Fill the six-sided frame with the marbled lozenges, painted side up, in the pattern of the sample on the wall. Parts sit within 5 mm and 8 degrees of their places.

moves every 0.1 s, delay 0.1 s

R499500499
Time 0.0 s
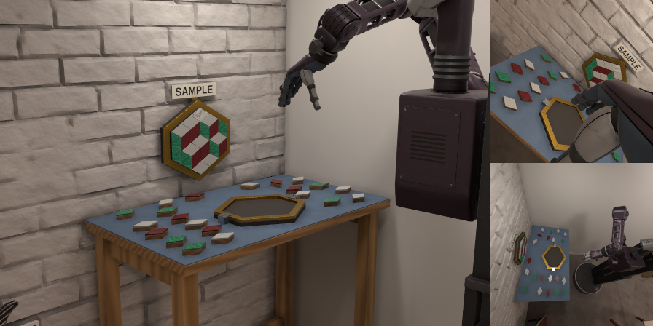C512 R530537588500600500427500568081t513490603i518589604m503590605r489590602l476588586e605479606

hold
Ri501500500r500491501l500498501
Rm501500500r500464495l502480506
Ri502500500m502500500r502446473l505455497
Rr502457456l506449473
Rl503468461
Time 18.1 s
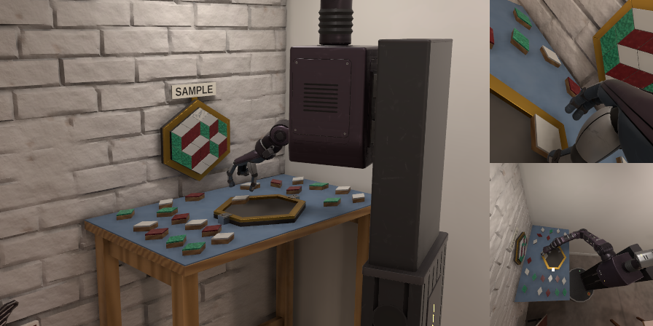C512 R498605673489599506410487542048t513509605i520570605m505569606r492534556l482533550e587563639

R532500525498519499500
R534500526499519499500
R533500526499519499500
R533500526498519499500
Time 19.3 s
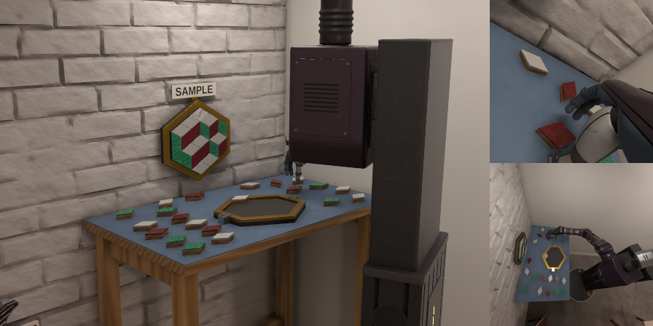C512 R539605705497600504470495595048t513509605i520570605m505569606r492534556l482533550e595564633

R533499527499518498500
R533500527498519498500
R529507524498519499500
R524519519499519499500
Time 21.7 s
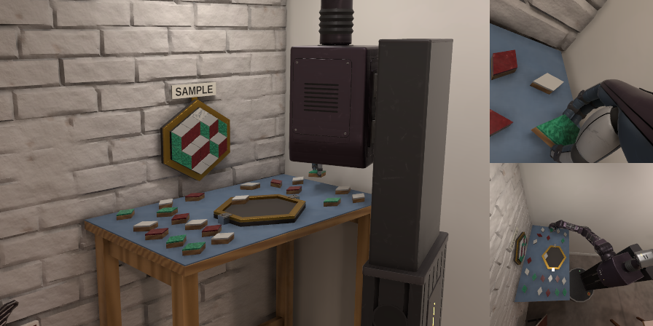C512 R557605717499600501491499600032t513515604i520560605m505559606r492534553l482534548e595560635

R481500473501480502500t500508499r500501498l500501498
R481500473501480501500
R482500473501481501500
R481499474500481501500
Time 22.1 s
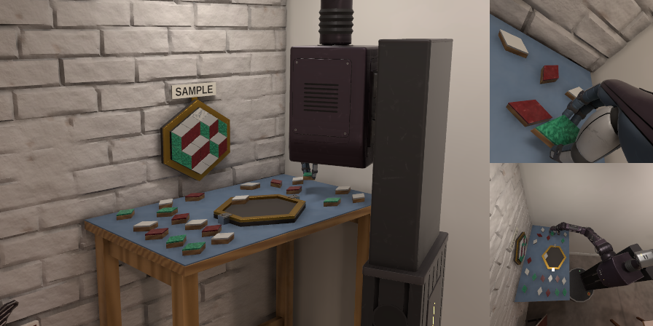C512 R550605707497600502463497593032t513515605i520559606m506559606r492535550l482534545e601562630

R481499474500481502500
R481500474500480502500
R482500474500480502500
R482500474500481501500
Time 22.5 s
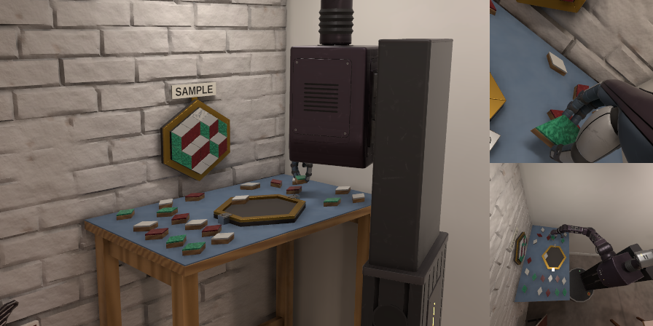C512 R542605696494600501439495579032t513515605i520560606m506559606r492535550l482534545e604561627

R481499474501481501500
R481499474501481501500
R481500474500480502500
R482500474500480502500
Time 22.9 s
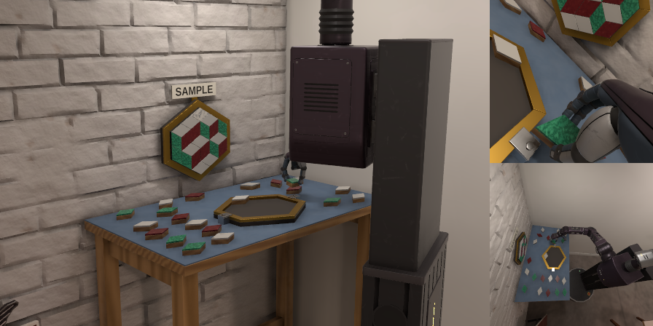C512 R535605685493600501419494559032t513515605i520560606m506559606r492535550l482534545e606560627

R482500474500481501500
R481500473500481501500
R481499474501480501500e497495507
R481499474501480502500e496495508
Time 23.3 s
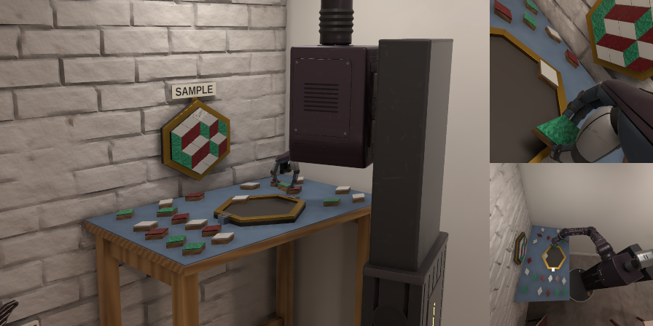C512 R527605674491600498406492534032t513515605i520560606m506559606r492535550l482534545e605559628

R481500474500481502500
R481499475500481501500
R482499474500480501500
R481499473501480501500
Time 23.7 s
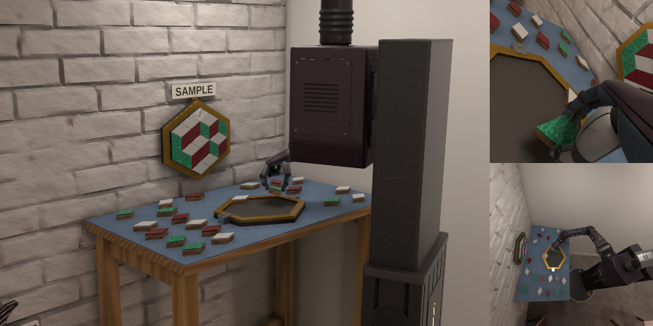C512 R520605664489599497401490506032t513515605i520560606m506559606r492535550l482534545e603557631

R481500474501481502500
R482500474500481502500
R482500474500481501500
R481500474501481501500
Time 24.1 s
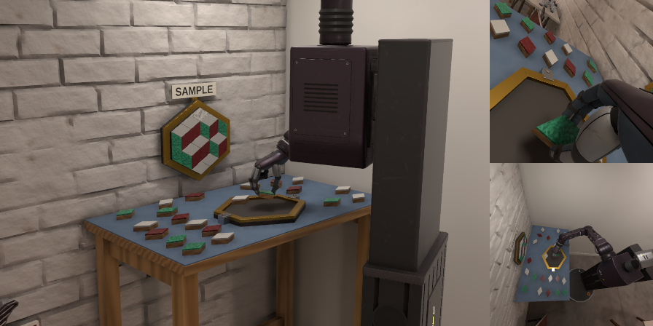C512 R512605653489599495403488478032t513515605i520560606m506559606r492535550l482534545e598557635

R481499474501481501500
R482499474500480501500
R482500475500480502500
R484504479500481502500
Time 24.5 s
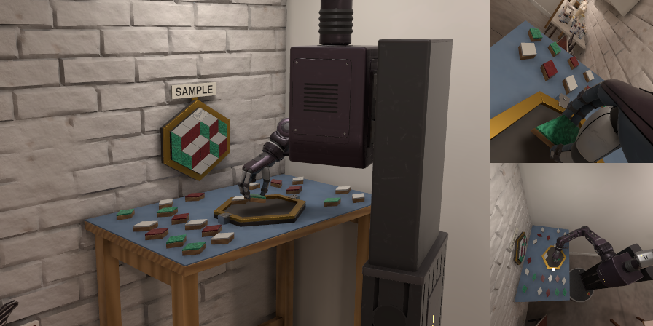C512 R505605642489599493413487452032t513515605i520560606m506559606r492535550l482534545e591558640

R488507483500482501500
R494505491500488501500
hold
R500500499
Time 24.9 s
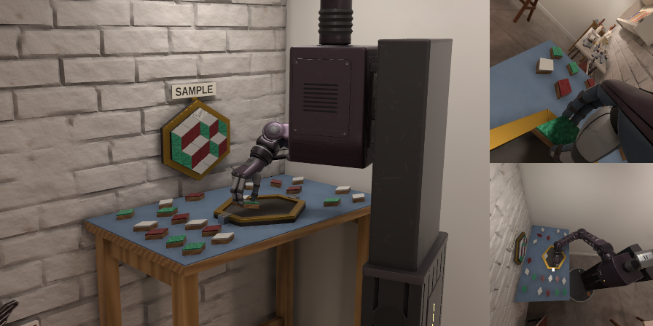C512 R500607636489599490428485432032t513515605i520560606m506559606r492535550l482534545e583562641

hold
hold
R499510498501499500500
R499519498501499501500
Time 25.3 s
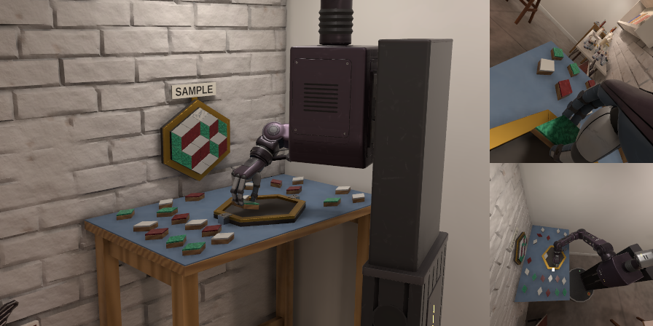C512 R500607636489599490428485432032t513515605i520560606m506559606r492535550l482534545e583563641

R499517498
R500510498
hold
hold
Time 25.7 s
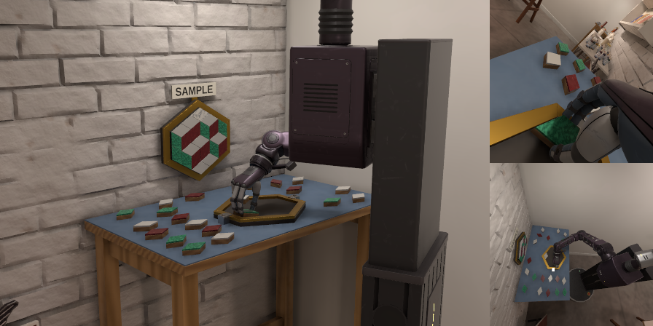C512 R500613635488599491429485431032t513515605i520560606m506559606r492535550l482534545e582566639

R500500499
R500500499500499500500
hold
hold
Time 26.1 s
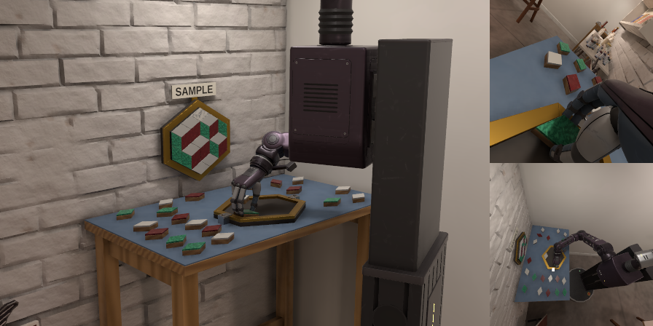C512 R500613635488599491429485431032t513515605i520560606m506559606r492535550l482534545e582566639

Rt500504500i500499500m500497499
Rt500499500i500499500m500499500
Rt500498500i500502500m500502500
Rt500496500i500504500m500504500
Rt500492499i500511499m500512499r500500501l500500501
Rt500495500i500509500m500510500r500499502l500499503
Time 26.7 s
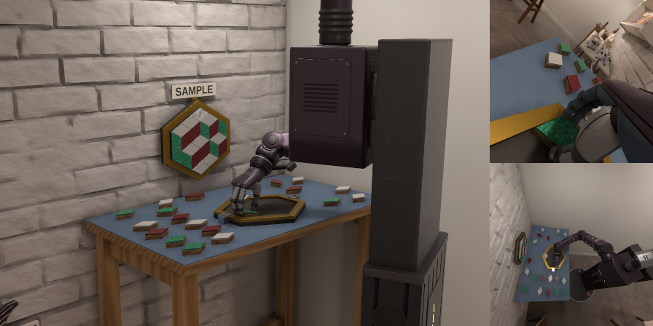C512 R500613635488599491430485431036t513512605i520561606m506561606r492535550l482534545e582566639

Rt500498500i500505500m500506500r500499504l500499503
Rt500501500r500499504l500499503
R498500498
R496500496
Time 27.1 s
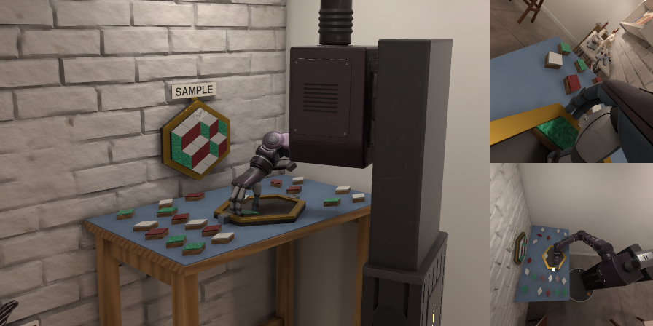C512 R500613635488599491430485431049t512508605i520570606m506570606r492534554l482533548e582566639

R495499495r500500501l500500501
R495499495
R498499498
R502499501
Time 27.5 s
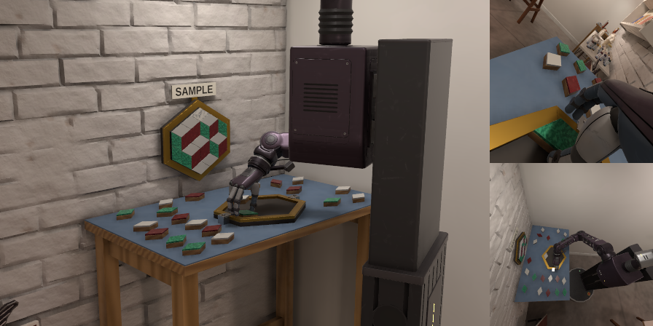C512 R498613634488599491430485431049t512509605i520570606m506570606r492534555l482533549e581567639

R503490503501502499500t500501500
R502477501501504499500
R496474504501506498500
R488484511501508497500
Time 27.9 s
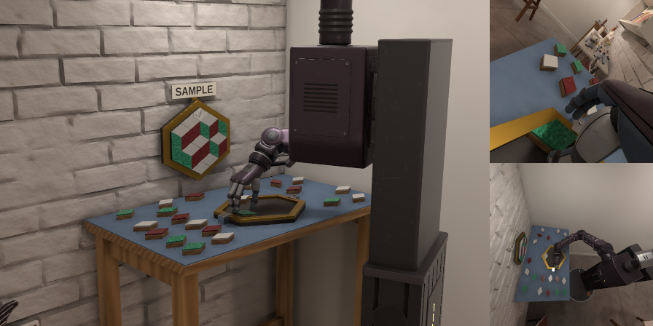C512 R499609635489599492428486432048t512509605i520570606m506570606r492534555l482533550e583564640

R479494521502510496500
R471497530502511496500
R466496535503511496500
R464496536503512496500
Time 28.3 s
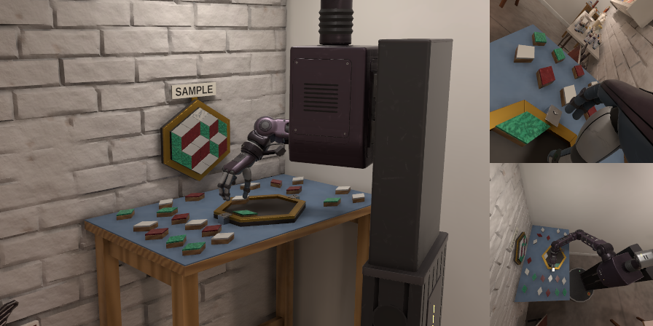C512 R492604643493600495419491443048t513509605i520570606m506570606r492534555l482533550e575563643

R468496532503512496500e465496509
R475497526503511496500e472492509
R484497518502509497500
hold
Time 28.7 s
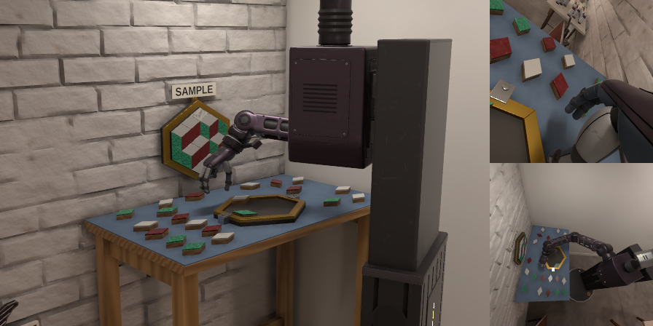C512 R479603657499600499410499456048t513509605i520570606m506570606r492534555l482533550e561563647

R498499501
R500500499501500500500
hold
hold
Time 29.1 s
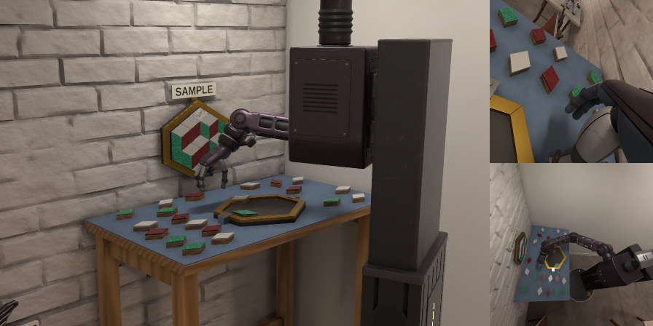C512 R477603659500600500408500460048t513509605i520570606m506570606r492534555l482533550e559562647

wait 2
R501499498
hold
R501500499
hold
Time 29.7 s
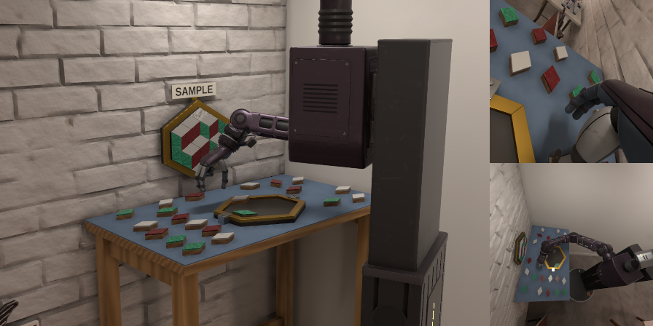C512 R477603659500600500408500460048t513509605i520570606m506570606r492534555l482533550e559562647

hold
R500499499
B500501500
B503509500
B508523500
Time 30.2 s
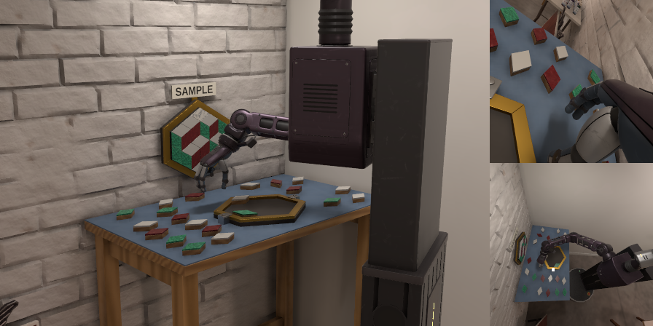C512 R477603659500600500408500460048t513509605i520570606m506570606r492534555l482533550e559562647

B513535500
B513538500
B511530500
B505515500
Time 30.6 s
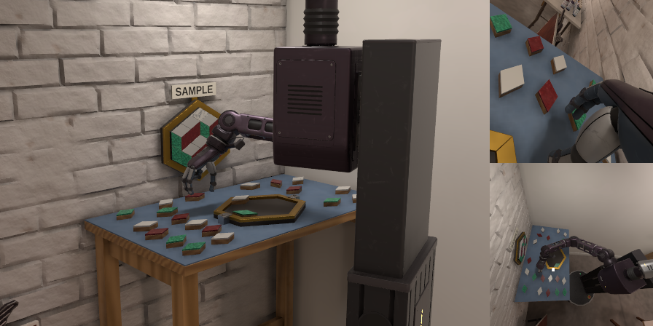C512 R467603649500600500408500460048t513509605i520570606m506570606r492534555l482533550e549562638

hold
hold
hold
hold
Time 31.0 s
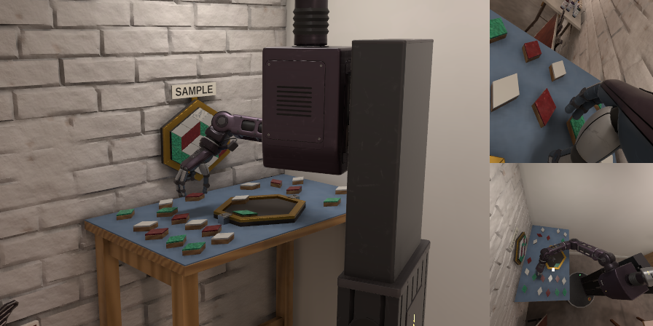C512 R465603648500600500408500460048t513509605i520570606m506570606r492534555l482533550e547562635

hold
hold
hold
R493503508500505500500
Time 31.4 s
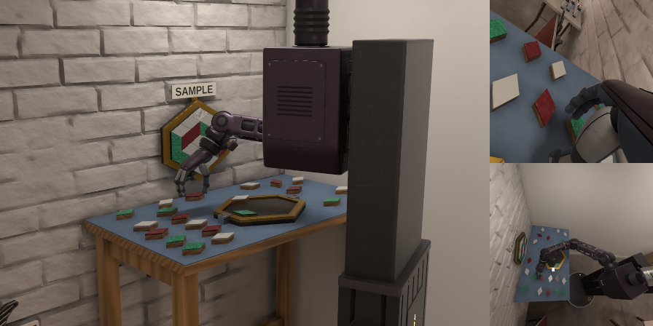C512 R465603647500600500408500460048t513509605i520570606m506570606r492534555l482533550e547562635

R483505516500510500500
R473505525500513500500
R468502533500513500500
R465500537501513500500
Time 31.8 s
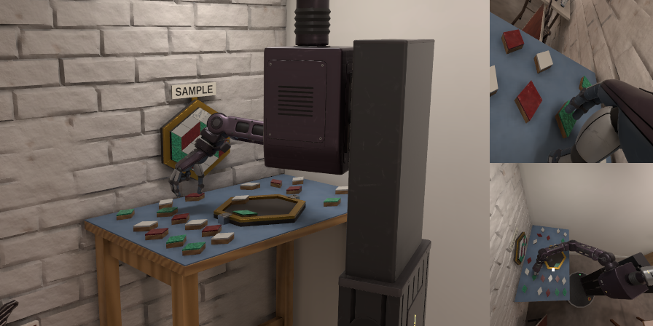C512 R459605653500600499404500471048t513509605i520570606m506570606r492534555l482533550e540563635

R465502536501513500500
R471513529501513501500
R478522522501513501500
R489518512501508500500
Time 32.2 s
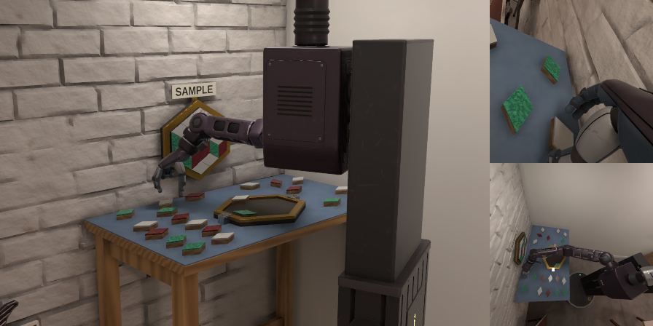C512 R445607668500600499401500489048t513509605i520570606m506570606r492534555l482533550e520559633

R496507504
hold
hold
hold
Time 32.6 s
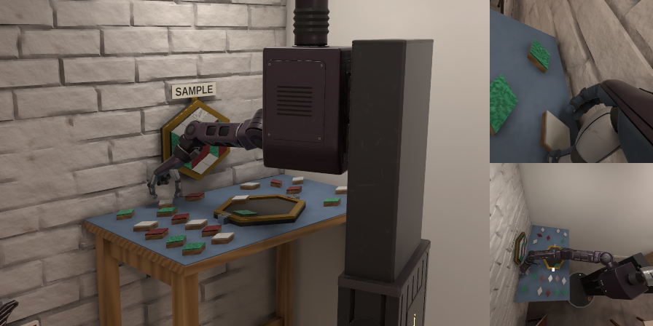C512 R442612671500600499400500496048t513509605i520570606m506570606r492534555l482533550e513558631

hold
R500509498501501500500t500504500i500495500m500494500
R500516498
R501513497501500500500t500505500i500495500m500494500
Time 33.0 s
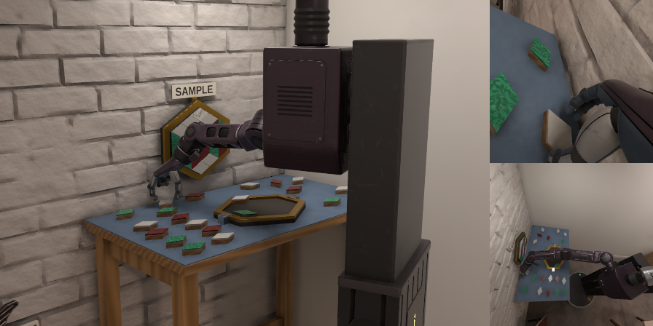C512 R442615671500600500400500497044t513511605i520567606m506567606r492534555l482533550e513558630

R500504498t500504500i500494500m500494500
Rt500504500i500494500m500494500
Rt500504500i500494500m500494500
R501499499t500499500i500494500m500499500
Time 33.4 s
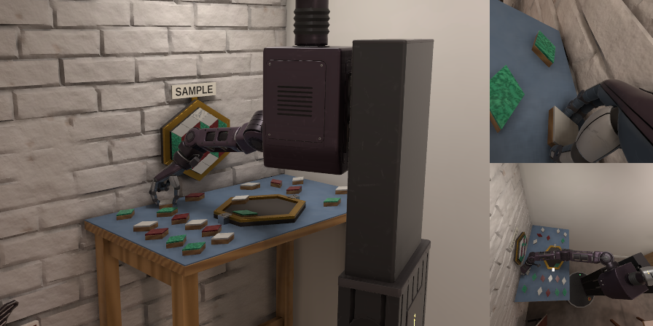C512 R442617671500600501400500496034t513514605i520561606m506560606r492534555l482533550e512559629

R501497499t500505499i499498499m499498499
R501488499500502501500t501508499i499498499m499497498r500500498l501500498
R502478499500503501500
R512472497500505502500t501508499i500497499m500496499r500500497
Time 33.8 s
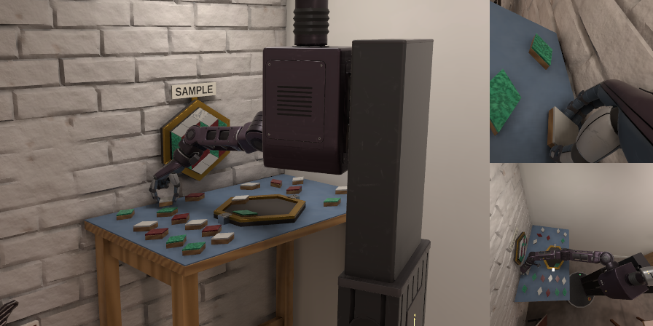C512 R442614671499600501400499498032t513515605i520560605m505559605r492534554l482533549e513559630

R523471494501506503500i500496499l500500498
R537481491501507503500t500507499r500500498
R546492489500507503500
R550498488499507503500
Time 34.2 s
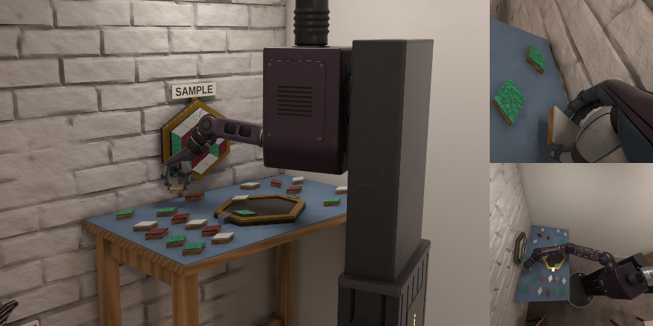C512 R453605669496600502400496507032t513515605i520560605m505559605r492534552l482533546e531562634

R551499488500507503500r500501498l500501499
R550500489500507503500e563485501
R550500489500507503500e560478499
R550500489500507503500
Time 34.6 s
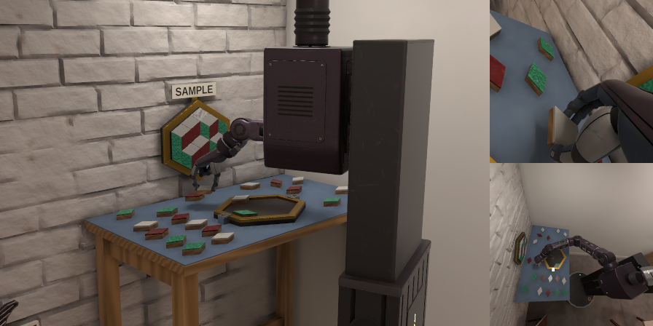C512 R473605665491600503402491517032t513515605i520560605m505559605r492534550l482534545e558561635

R548501489500507503500
R540504489500507502500
R530508491500506502500
R517507495500504501500
